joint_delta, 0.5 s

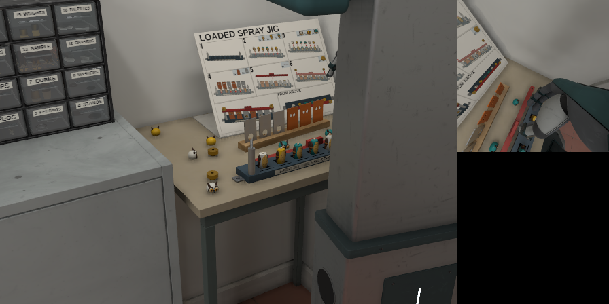R joints 27 59 121 -13 64, 430 -143 182, 17 52 -84, 10 -85 -51, 38, tips 15 18 125, 23 71 126, 6 70 126. Torso joints 942. Base. Camera -693 450 551, 88 -23 -42, -27 -96 -2

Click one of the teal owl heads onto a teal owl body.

R481596430366141487t500510499i500494499m500495499 B500500500
